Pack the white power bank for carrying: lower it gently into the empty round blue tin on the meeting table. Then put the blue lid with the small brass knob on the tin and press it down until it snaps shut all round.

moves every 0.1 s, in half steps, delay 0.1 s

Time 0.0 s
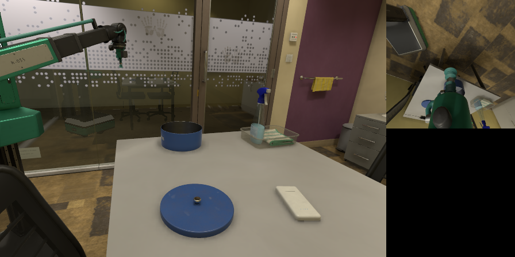C518 R394515556500600500547500588040e382474536

hold
R509502489
R523508475
R544514457
R563520438
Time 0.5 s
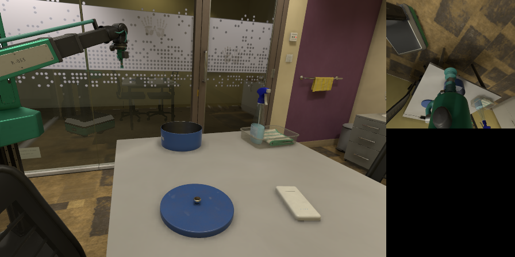C518 R397516553500600500547500588040e383475534

R572522427
R577522421
R577522421
R578524422
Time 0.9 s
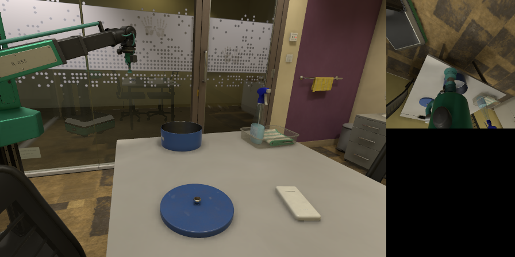C518 R413520537500600500547500588040e396479521

R578524422
R578524422
R577524421
R578522422
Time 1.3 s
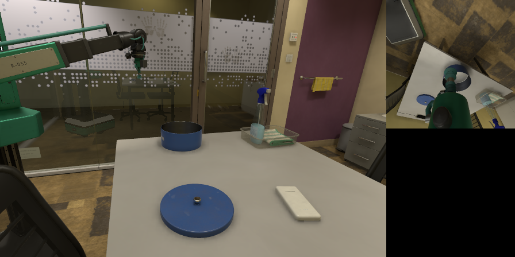C518 R429526521500600500547500588040e410483506

R580522421
R578524422
R575524422
R577524421
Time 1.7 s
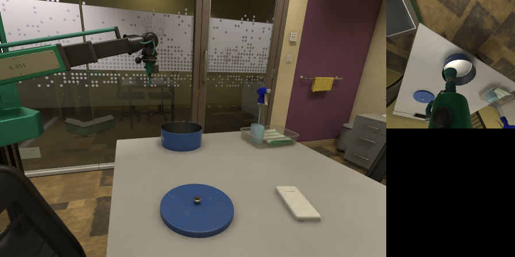C518 R446531504500600500547500588040e424488492

R577522423
R577524423
R578524422
R580524421
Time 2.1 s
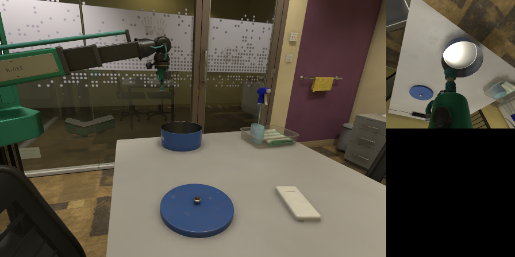C518 R463536487500600500547500588040e439492479

R577522423
R575522422
R578522419
R580524421
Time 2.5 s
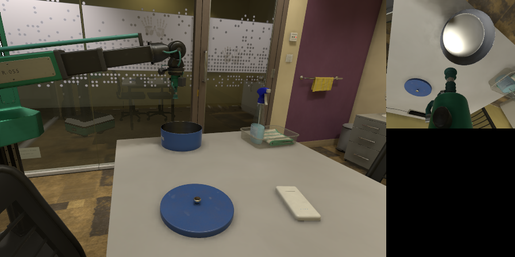C518 R479541470500600500547500588040e454496464

R577524423
R575524425
R577522423
R580524421
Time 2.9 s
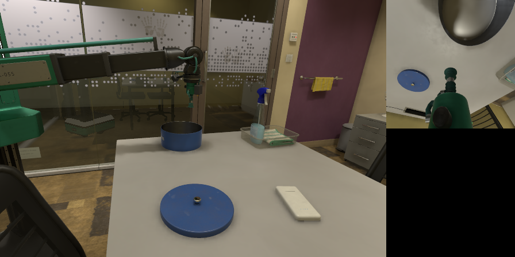C518 R496546454500600500547500588040e470500450

R578524422
R577522423
R577522421
R575524422
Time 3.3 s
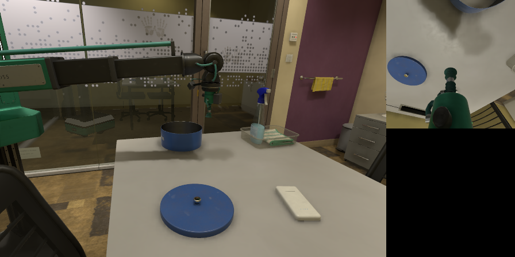C518 R513551437500600500547500588040e486505436

R578524422
R578524422
R580524421
R577524423
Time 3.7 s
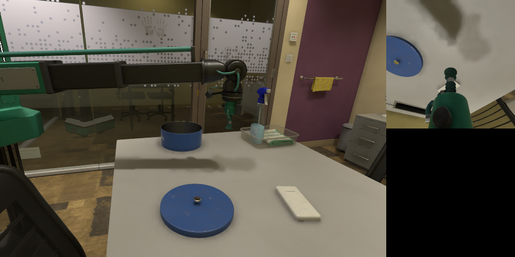C518 R529556420500600500547500588040e502509421

R577524423
R578524422
R575526422
R577528421
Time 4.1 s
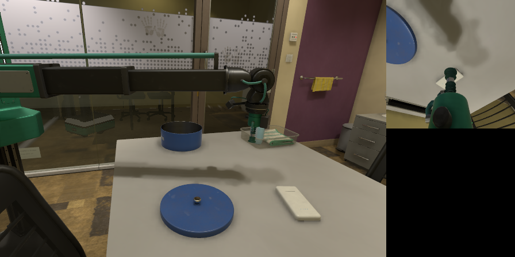C518 R546561404500600500547500588040e519513407

R577532423
R575536425
R572538427
R571542429
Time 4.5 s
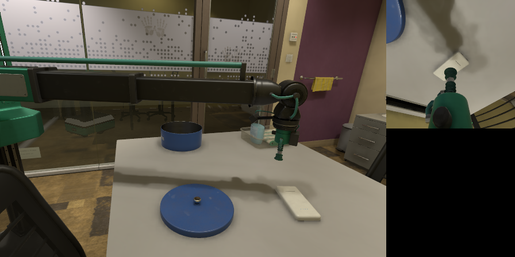C518 R562569388500600500547500588040e535520392

R558542442
R541536459
R522520476
R509508489
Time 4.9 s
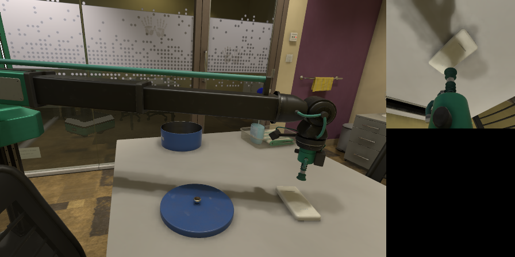C518 R573577377500600500547500588040e547527381

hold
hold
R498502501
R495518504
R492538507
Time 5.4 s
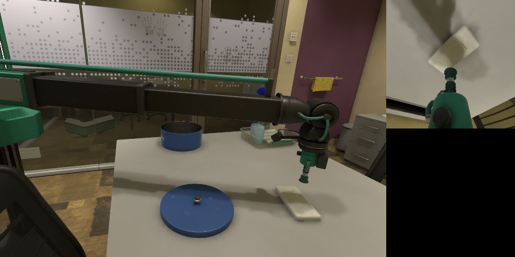C518 R573577376500600500547500588040e548528380

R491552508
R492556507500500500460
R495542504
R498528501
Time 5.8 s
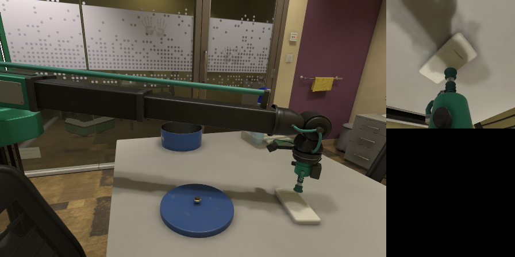C518 R572587378500600500547500588040e547537381

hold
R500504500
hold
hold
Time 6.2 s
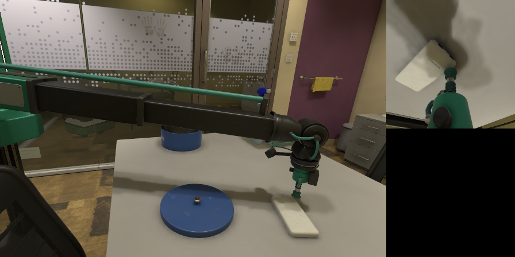C518 R571591378500600500547500588000e547541381

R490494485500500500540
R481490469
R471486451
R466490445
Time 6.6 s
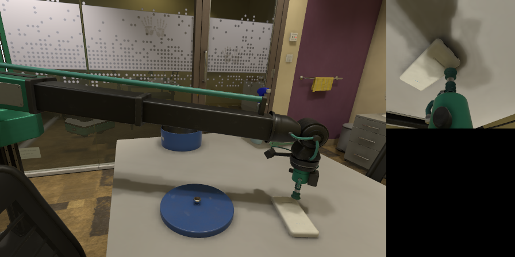C518 R569590375500600500547500588000e545540378

R471508454
R481526469500500500466
R492530488
R496522495
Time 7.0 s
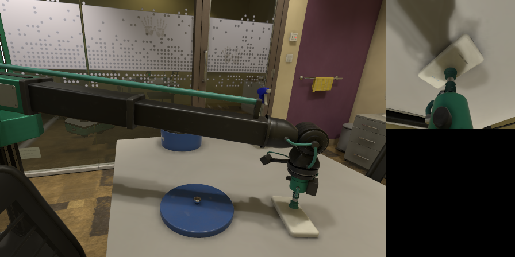C518 R564591365500600500547500588040e539541370

R499512498
hold
hold
R501484502
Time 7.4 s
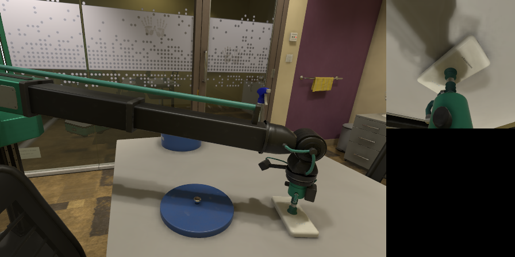C518 R563594365500600500547500588000e539544369

R500464503
R495438510
R487424516
R484430524
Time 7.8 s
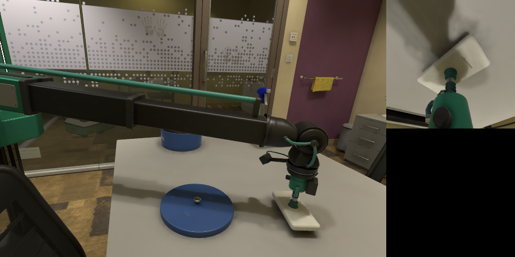C518 R563587365500600500547500588000e538538370

R482448526
R489472518
hold
hold
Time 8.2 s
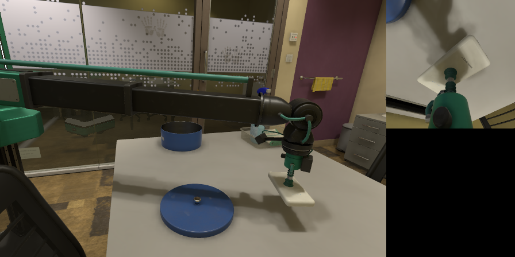C518 R560576370500600500547500588000e535528374

hold
hold
R489488518
R476476536
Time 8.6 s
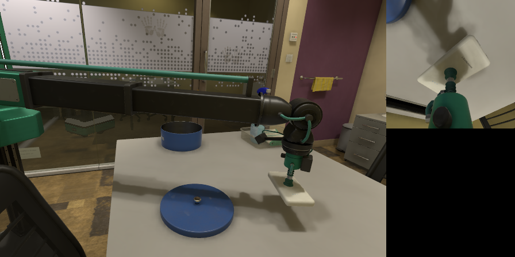C518 R560576370500600500547500588000e535528374

R460460558
R452452573
R445454584
R442458586
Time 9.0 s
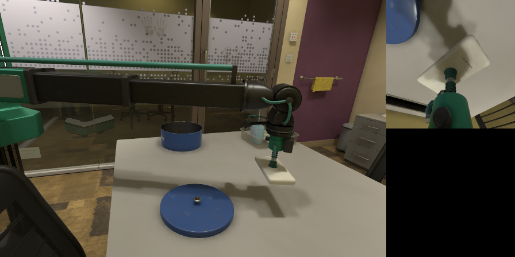C518 R551568384500600500547500588000e528521385

R439460589
R439464592
R439474592
R441482591
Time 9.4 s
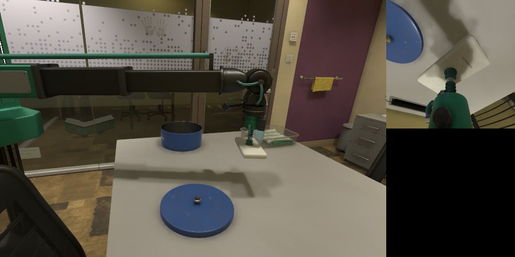C518 R538561403500600500547500588000e515514402

R438486593
R439492595
R438496593
R437498596
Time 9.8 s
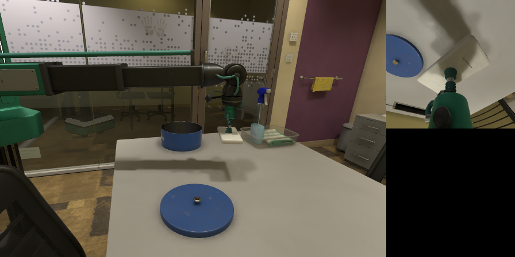C518 R525559423500600500547500588000e502512420

R438498593
R438498593
R438498593
R437498596
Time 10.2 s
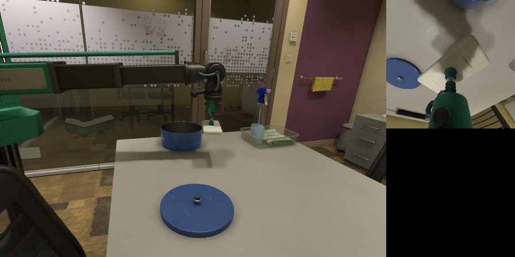C518 R512558443500600500547500588000e489512437

R438500593
R439500592
R436500594
R438502593
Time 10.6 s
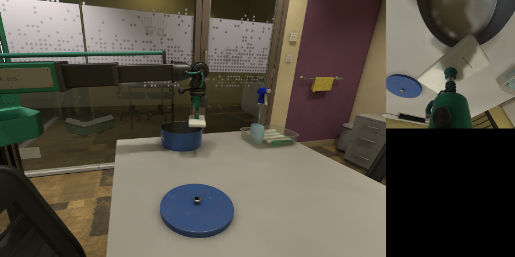C518 R499559463500600500547500588000e476512455

R439506592
R445508584
R455510568
R468510549
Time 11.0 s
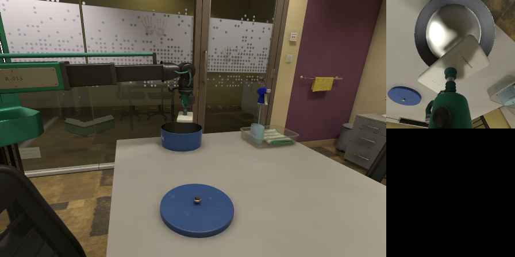C518 R486560482500600500547500588000e464513472

R484504524
hold
R500498500
hold
R500502500
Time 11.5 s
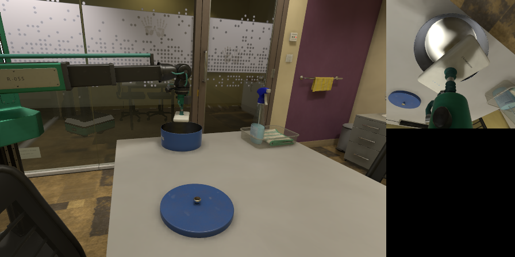C518 R483561487500600500547500588000e460514477

R501520502
R504544502
R504568502
R503584500
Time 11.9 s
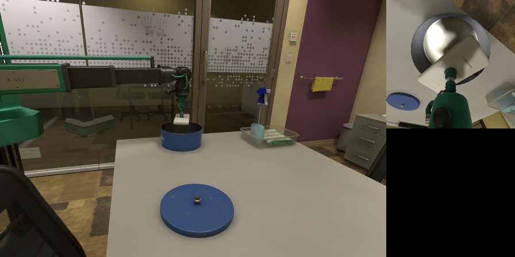C518 R484566487500600500547500588000e460518478

R500588500
R500588500
R500568500
R500548500
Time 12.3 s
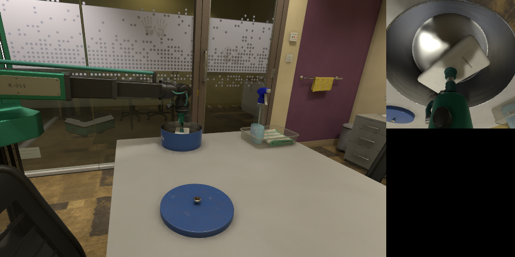C518 R484585487500600500547500588000e461535478

R500530500
R500516500
hold
R500502500
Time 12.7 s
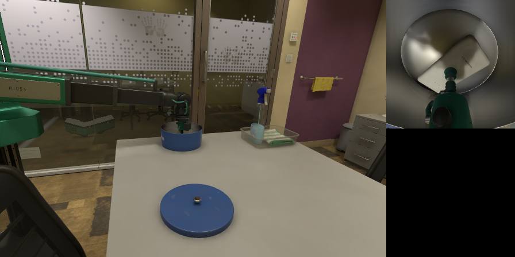C518 R484593487500600500547500588000e461541478

hold
hold
R500502500500500500530
hold
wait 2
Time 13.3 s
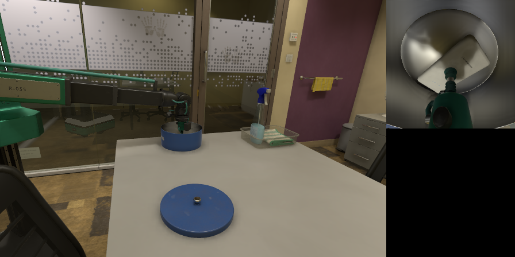C518 R484593487500600500547500588000e461542478

hold
hold
R500486500
R500462500
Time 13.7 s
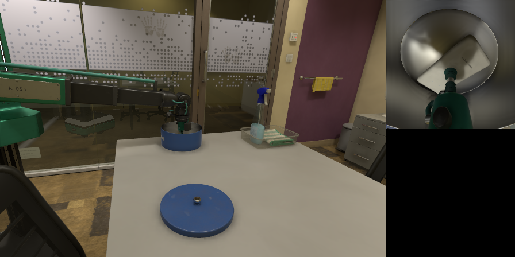C518 R484593487500600500547500588040e461542478

R499432493
R500412484
R503410466
R506422442
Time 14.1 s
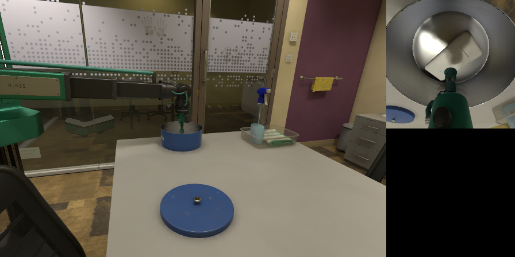C518 R484580486500600500547500588040e461531476

R506440418
R509464403
R509484397
R509494394
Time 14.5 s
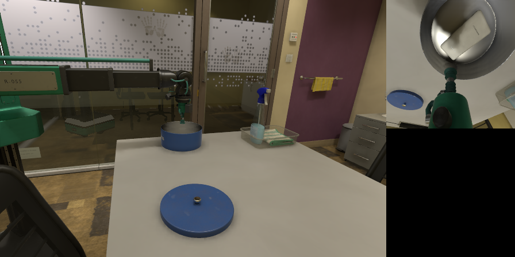C518 R485567470500600500547500588040e461519463

R509498394
R509500394
R508500393
R508500396
